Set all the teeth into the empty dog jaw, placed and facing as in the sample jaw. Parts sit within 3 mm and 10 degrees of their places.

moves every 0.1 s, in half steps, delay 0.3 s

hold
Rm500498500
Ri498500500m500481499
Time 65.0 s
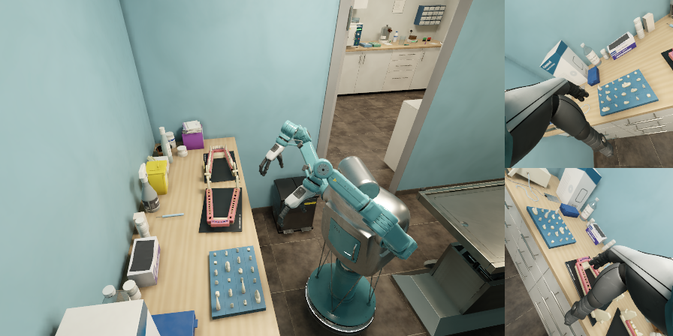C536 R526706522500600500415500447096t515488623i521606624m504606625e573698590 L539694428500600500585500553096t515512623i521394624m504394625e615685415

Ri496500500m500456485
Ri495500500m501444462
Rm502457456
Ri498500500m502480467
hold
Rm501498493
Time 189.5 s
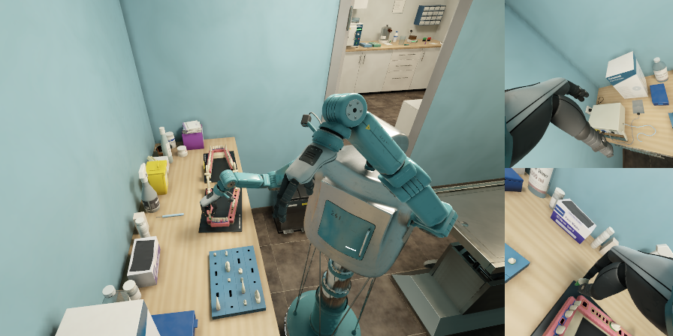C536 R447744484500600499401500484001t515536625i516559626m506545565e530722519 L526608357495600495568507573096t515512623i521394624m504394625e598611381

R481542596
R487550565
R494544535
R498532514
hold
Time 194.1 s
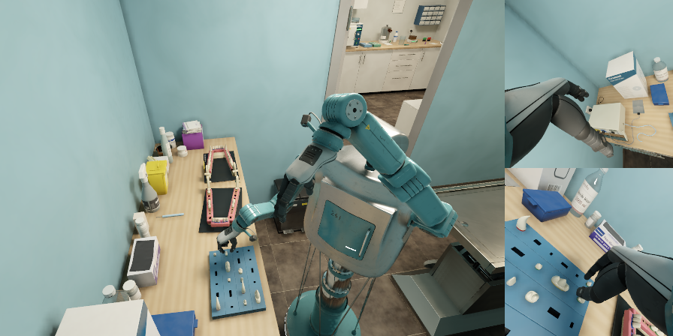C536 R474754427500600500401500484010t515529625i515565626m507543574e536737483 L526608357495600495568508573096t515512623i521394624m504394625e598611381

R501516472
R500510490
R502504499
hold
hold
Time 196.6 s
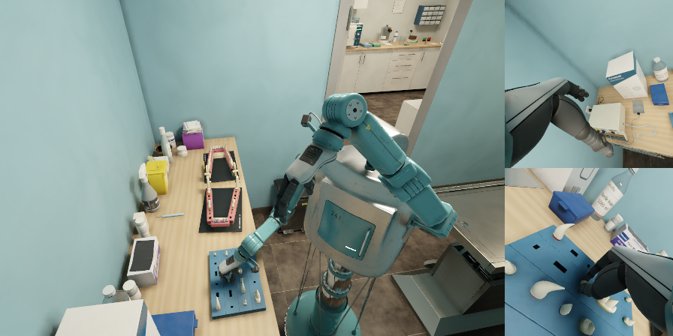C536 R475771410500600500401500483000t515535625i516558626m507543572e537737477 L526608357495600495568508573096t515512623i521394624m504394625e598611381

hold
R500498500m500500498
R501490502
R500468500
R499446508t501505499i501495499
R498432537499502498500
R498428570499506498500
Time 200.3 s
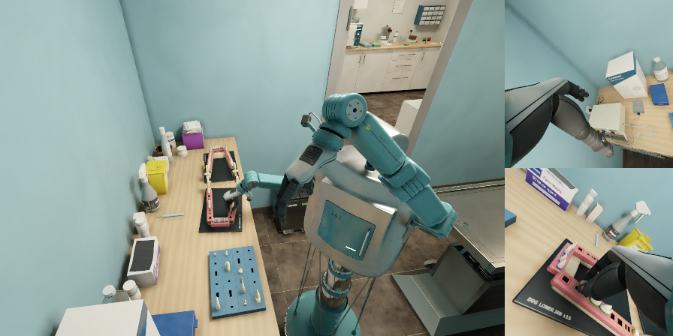C536 R472759505497600500401497510001t516535624i516558626m507544568e566728521 L526608357495600495568508573096t515512623i521394624m504394625e598611381

R500512500
R500512500
R502510499
R502506499
R500502500
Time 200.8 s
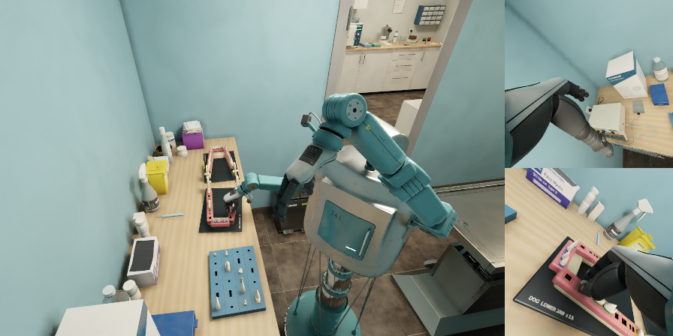C536 R472762505497600500401497510001t516535624i516558626m507544568e566729520 L526608357495600495568508573096t515512623i521394624m504394625e598611381

hold
hold
Rt500502499i500497499
R500498500t499500500i500499500
Rt500499500i500501500
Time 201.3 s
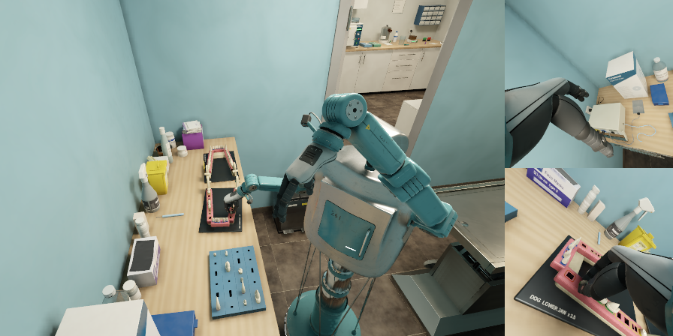C536 R472763505497600500401497510001t516535624i516558626m507544568e567729520 L526608357495600495568508573096t515512623i521394624m504394625e598611381

R500498500t500499500i500502500
R500492500t501498500i500503500
R499482498t501497500i500503500
R497464490t500495500i499506500m500500502
R493452475500498500500m500499503
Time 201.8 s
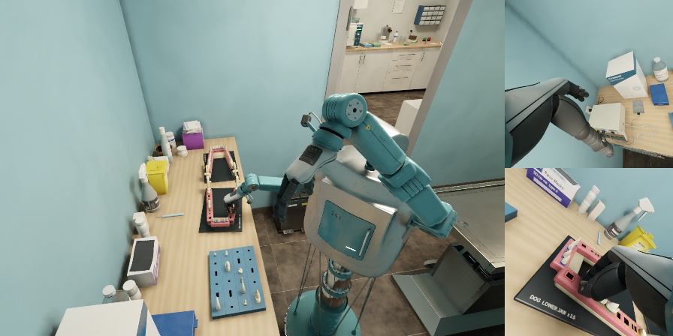C536 R472763505497600500401497510003t515533625i516560626m507544568e566729520 L526608357495600495568508573096t515512623i521394624m504394625e598611381

R487454447500494500500t499498500i499503499m500499504
R479462420500490500500m500499503
R475474406500488497500
R473484402500486497500m499501502
R474492401499486498500
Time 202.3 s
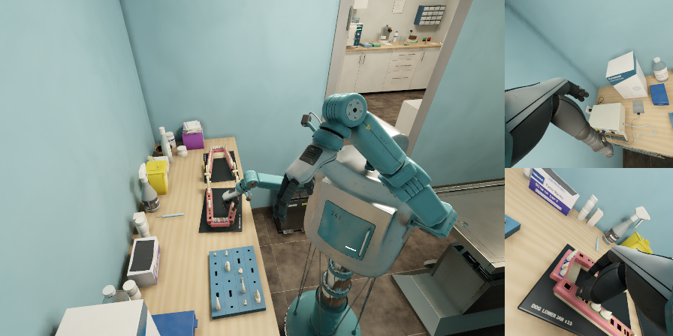C536 R470753497497600500400497507010t515529625i515565626m507543571e558730519 L526608357495600495568508573096t515512623i521394624m504394625e598611381

R474498401499488498500
R474504401500488500500i500499500m500500501
R474508401500486500500m500500501
R474514401500486500500
R475520406499488498500
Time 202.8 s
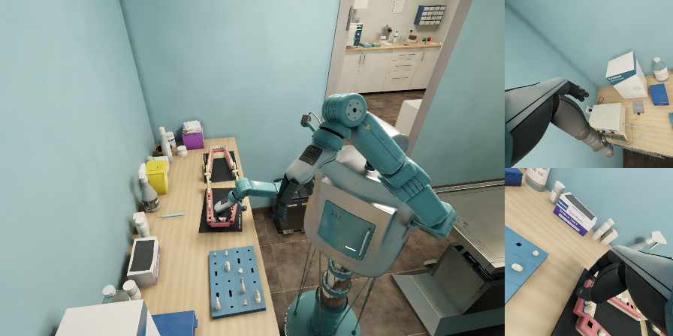C536 R463750471499600500400499496011t515529625i515565625m506543573e541732509 L526608357495600495568508573096t515512623i521394624m504394625e598611381

R479526420499490498500
R485528441500492500500
R490526465
R496520485
R499510496
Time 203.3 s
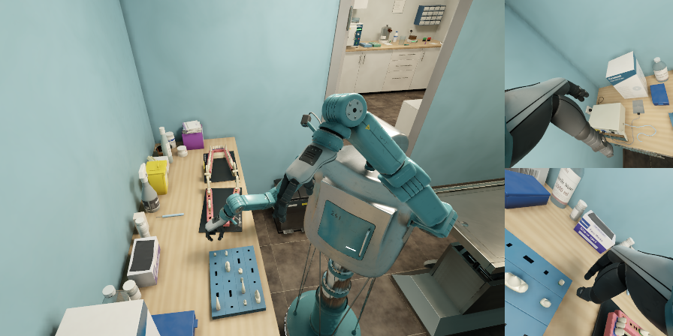C536 R457754448500600500401500486010t515529625i515565625m506543574e532733497 L526608357495600495568508573096t515512623i521394624m504394625e598611381

hold
hold
R502520499499498498500
R503540500e510502510
R501550502
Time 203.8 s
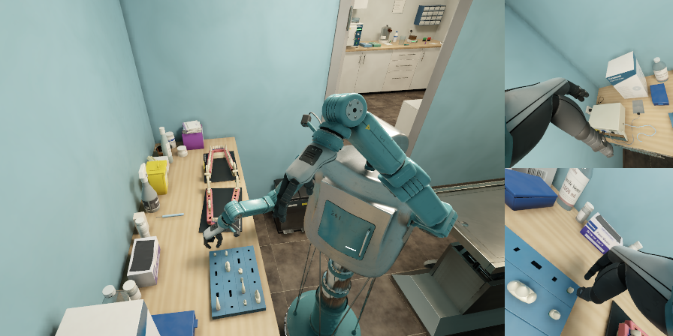C536 R456758444499600500401499484010t515529625i515565625m506543574e531734494 L526608357495600495568508573096t515512623i521394624m504394625e598611381

R500550500
R500542500
R500526500
R500514500
R500508500
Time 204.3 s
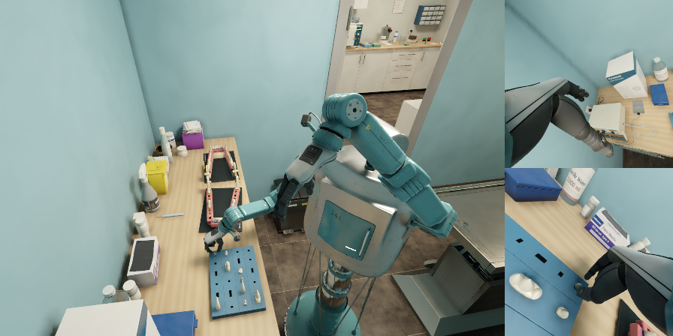C536 R456769443500600500401500483010t515529625i515565625m506543574e534735495 L526608357495600495568508573096t515512623i521394624m504394625e598611381

hold
hold
Rt500504500i500498500
Rt500506500i500496500
Ri500495500
Rt500506500i500495500
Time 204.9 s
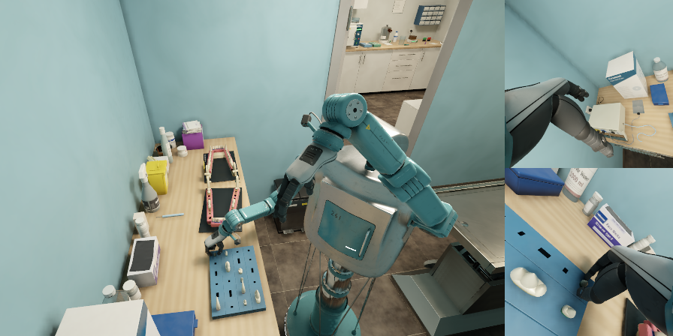C536 R456771443500600500401500483010t515529625i515565625m506543574e535735495 L526608357495600495568508573096t515512623i521394624m504394625e598611381

Rt500506500i500495500
Rt500506500i500495500
Rt501504499i501497499
Rt501505498i501495498m500500497
hold
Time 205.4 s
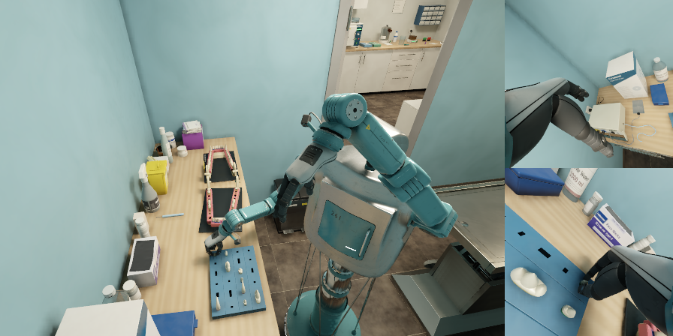C536 R456771443500600500401500483001t515535625i516559626m506543574e535735495 L526608357495600495568508573096t515512623i521394624m504394625e598611381

Rm500500497
Ri500497499m500500497
hold
Rm500500497
hold
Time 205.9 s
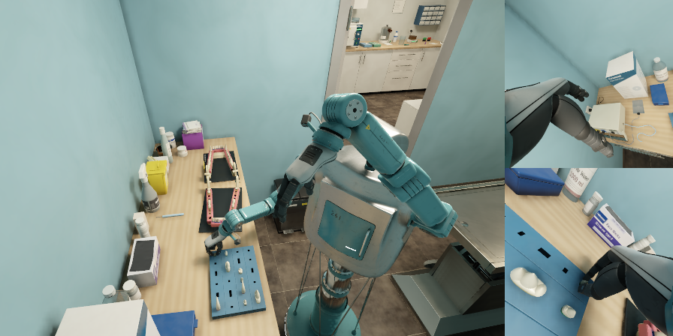C536 R456771443500600500401500483001t515535625i516558625m506544571e535735495 L526608357495600495568508573096t515512623i521394624m504394625e598611381

R500498500
R500490500
R500472500
R498454504
R495436519
R491426540
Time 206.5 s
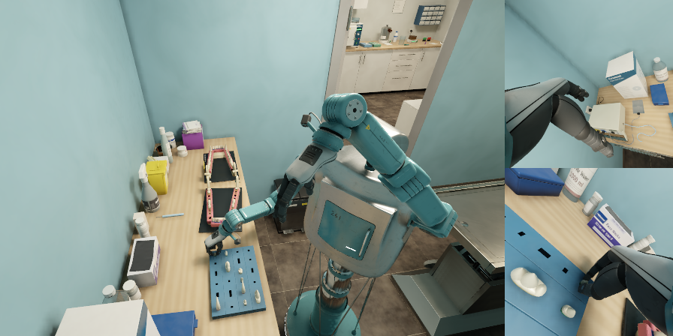C536 R456770444500600500401500483001t515536625i516559625m506544568e534735495 L526608357495600495568508573096t515512623i521394624m504394625e598611381

R486430564
R482442582
R481452593
R479462597500502500500
R479470600
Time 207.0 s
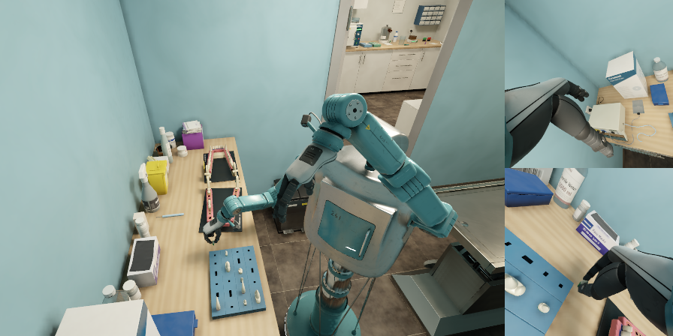C536 R454753454500600500401500483001t515536625i516559625m506544568e530730503 L526608357495600495568507573096t515512623i521394624m504394625e598611381

R477480601
R477490601
R477500601502502499500
R479516600
R481532593
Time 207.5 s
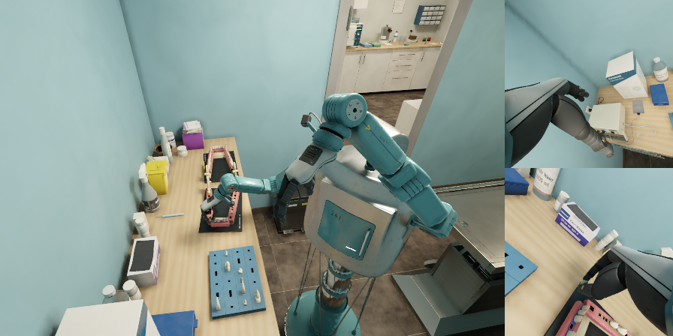C536 R448745480500600499401500484001t515536625i516559625m506544568e531725516 L526608357495600495568507573096t515512623i521394624m504394625e598611381

R485546569501502502500
R490552543
R495544519
R499528506500500500500
R500514500
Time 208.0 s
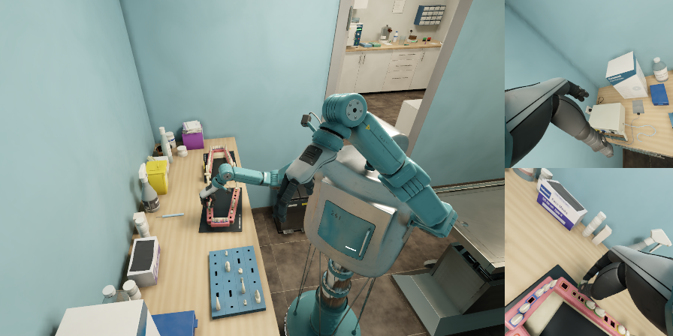C536 R443752503500600500401500485001t515536625i516559625m506544568e535723521 L526608357495600495568508573096t515512623i521394624m504394625e598611381

hold
hold
hold
hold
R500500497
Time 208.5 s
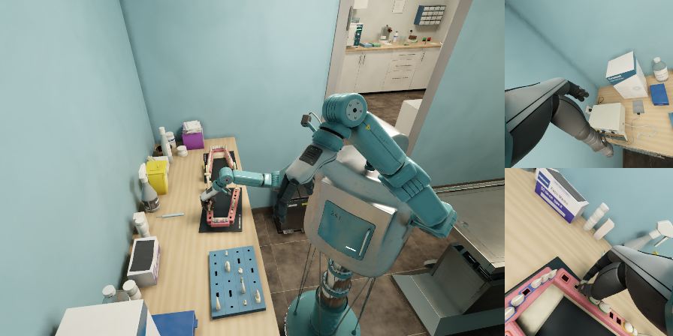C536 R443758504500600500401500485001t515536625i516559625m506544568e536724521 L526608357495600495568508573096t515512623i521394624m504394625e598611381

R500504497
R499508498501500502500
R500512500
R500512500
R500512500
R500512500
R502512499
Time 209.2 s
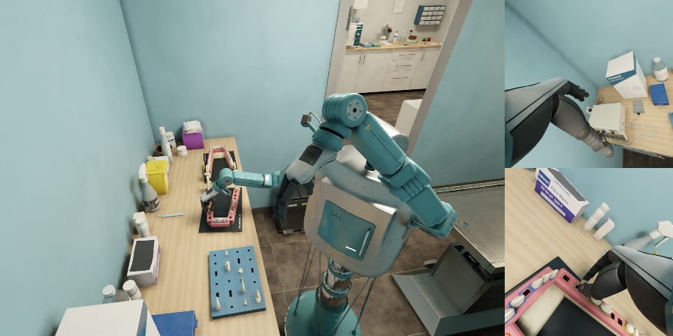C536 R443759504499600500401500485001t515536625i516559625m506544568e536725520 L526608357495600495568508573096t515512623i521394624m504394625e598611381

R502512499
R501510502
hold
hold
hold
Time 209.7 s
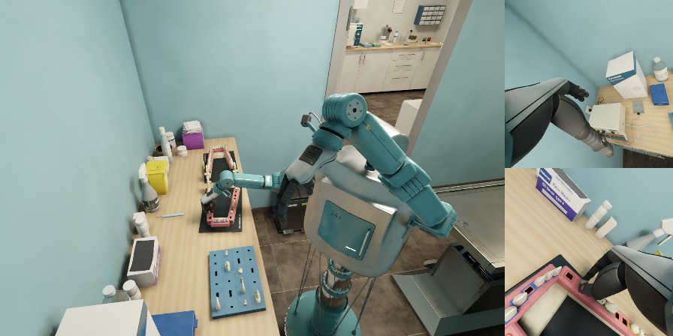C536 R443763504500600500401500485001t515536625i516559625m506544568e537725519 L526608357495600495568508573096t515512623i521394624m504394625e598611381

Rt500503499
R499498498t500501500i500499500
Rt500499500i500501500
R500496500t500498500i500502500
R500490500t500498500i500502500
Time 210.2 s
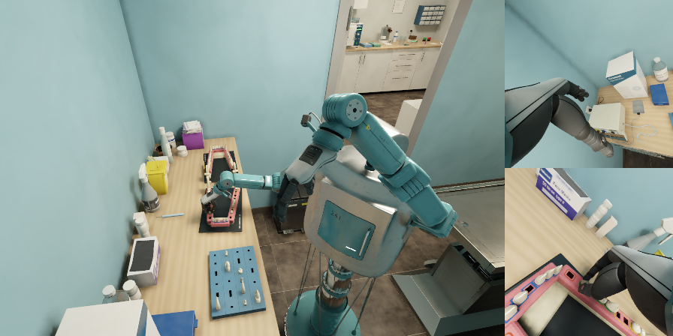C536 R443763504500600500401500485001t515535625i516559626m506544568e537725519 L526608357495600495568508573096t515512623i521394624m504394625e598611381

R502480499t500497500i499503500
R505466486t500495500i499505500m500500502
R513454467t500498500i500501500
R524456439t500494500i500505500m500500502
R534466413t500495500i500505500m500500502
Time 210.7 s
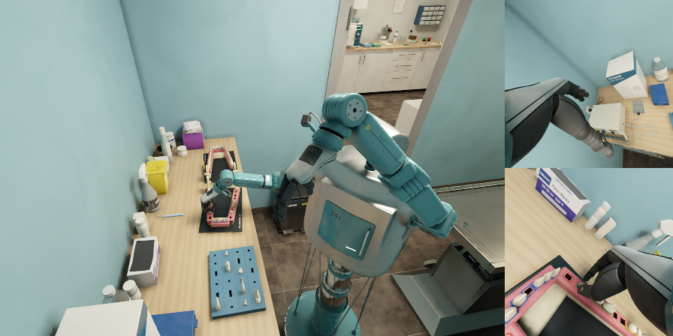C536 R443760503499600500401500485005t515532625i515562626m506544568e537725520 L526608357495600495568508573096t515512623i521394624m504394625e598611381

R539476399m500500502
R539484397m500500502
R539492397499498498500m500500502
R539496397m500500502
R539500397m500500502
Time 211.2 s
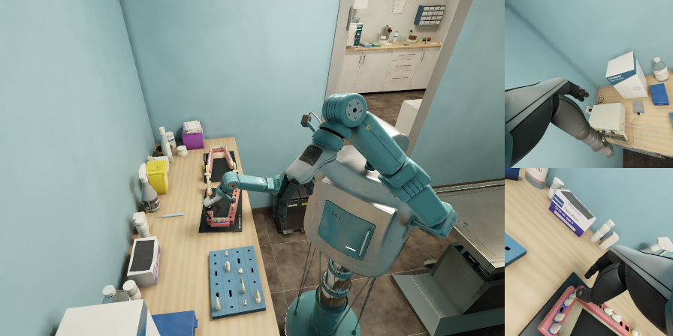C536 R452750481499600501401499485015t515526625i515568626m506544572e537728514 L526608357495600495568508573096t515512623i521394624m504394625e598611381

R539504397
R541508395
R541510395
R539514397
R538520402499498498500
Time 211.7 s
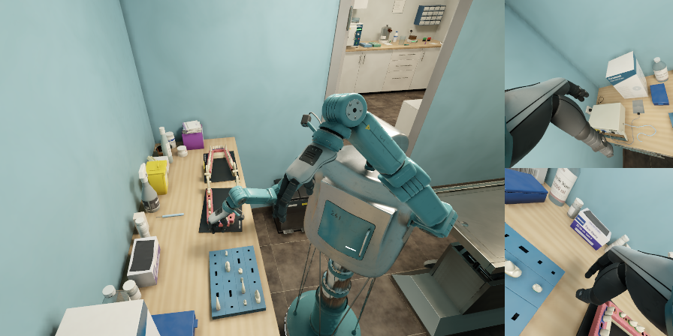C536 R462750453500600500401500484016t515525625i515569626m506543574e535733501 L526608357495600495568508573096t515512623i521394624m504394625e598611381

R532524417
R524526436
R515524461
R508520481
R504512495
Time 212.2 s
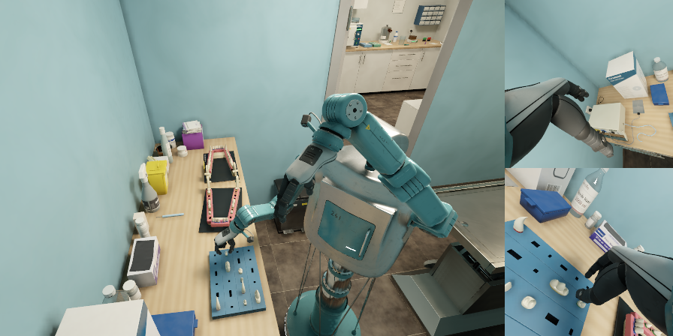C536 R471755430500600500401500484016t515525625i515569626m506543574e537737486 L526608356495600495568508573096t515512623i521394624m504394625e598611381

hold
hold
hold
R500518500
R500538500
R500550500500498500500
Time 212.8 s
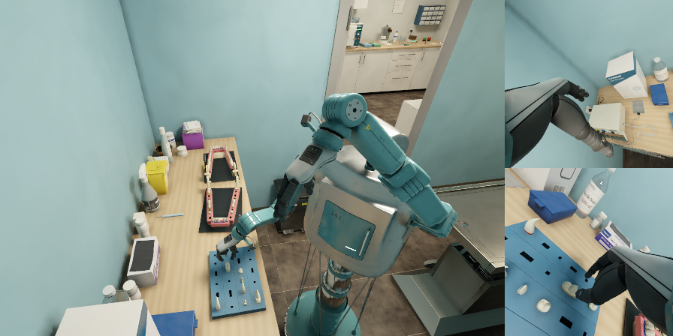C536 R473758427500600500401500484016t515525625i515569626m506543574e538737485 L526608357495600495568508573096t515512623i521394624m504394625e598611381

R500552500
R500542500
R500526500
R500514500
R500508500
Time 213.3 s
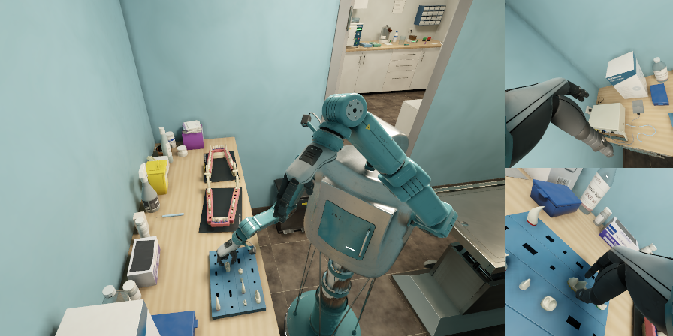C536 R472767427500600500402500483016t515525625i515569626m506543574e541738487 L526608357495600495568508573096t515512623i521394624m504394625e598611381

hold
hold
Rt501504500i500497500
Rt500507500i500494500
hold
Rt500506500i500494500
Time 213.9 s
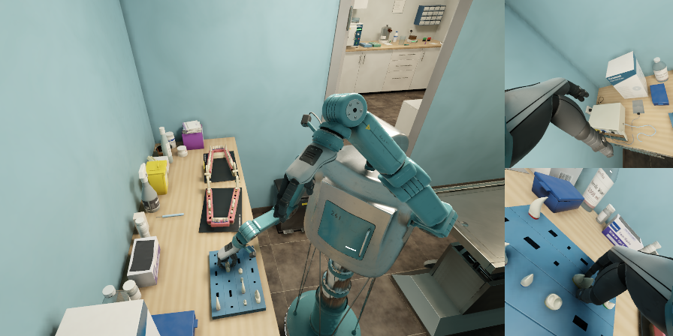C536 R472771427500600500402500483016t515525625i515569626m506543574e542738487 L526608357495600495568508573096t515512623i521394624m504394625e598611381

Rt500501500i500494500
Rt500503499i500497499
Rt501507498i501493498m500500498
Rt501509497m500500497
Rt501510497i501493498
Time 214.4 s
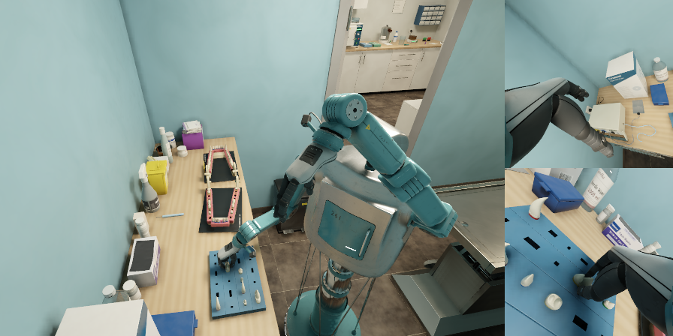C536 R472771427500600500402500483008t515531625i515563626m506544574e542738487 L526608357495600495568508573096t515512623i521394624m504394625e598611381

Rm500500497
Rt500508498i501492498m500500497
Rm500500497
hold
Rm500500497
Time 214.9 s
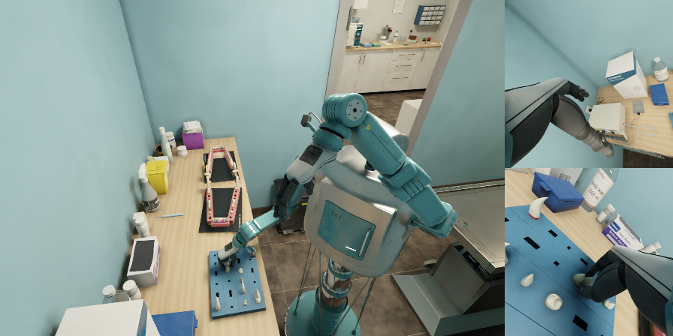C536 R472771427500600500402500483006t515532624i515563626m506544571e542738487 L526608357495600495568508573096t515512623i521394624m504394625e598611381

R500496500
R500488500e492498503
R498468501t501508498m500500497e487496503
R498446507e483496501
R488430534e478492514
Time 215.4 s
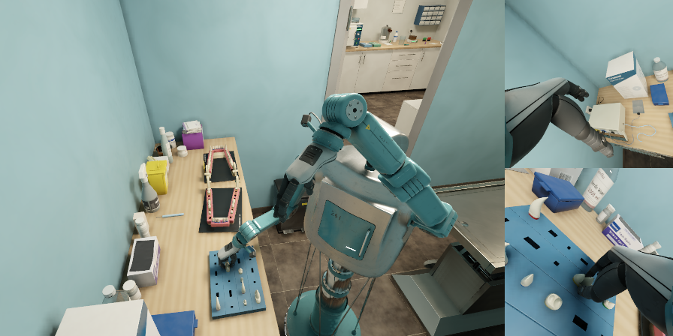C536 R472771427500600500402500483006t515532624i515563626m507544567e542738487 L526608357495600495568507573096t515512623i521394624m504394625e598611381

R480424566e474488535
R471434593e477484556
R466448607500502500500e485480565
R462458615
R462464618
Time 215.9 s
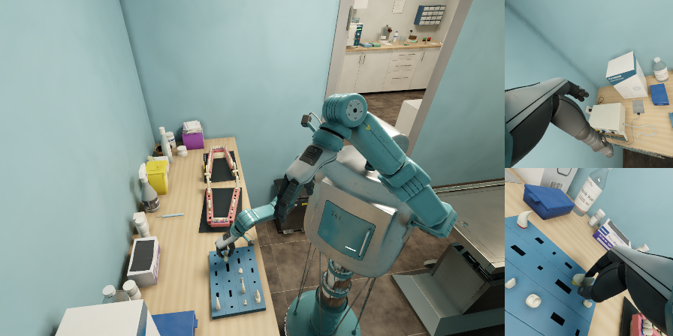C536 R469755437500600499402500483006t515532624i515563626m507544564e536736494 L526608356495600495568507573096t515512623i521394624m504394625e598611382

R462472618
R462476621
R462480621503502500500
R462482621
R462486621
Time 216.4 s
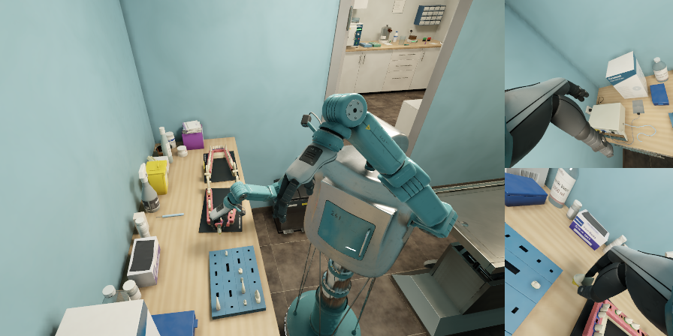C536 R459745467500600499401500483006t515532624i515563626m507544564e536729512 L526608357495600495568507573096t515512623i521394624m504394625e598611381

R461488623
R461492623
R460494622
R462498621
R463504619500502500500
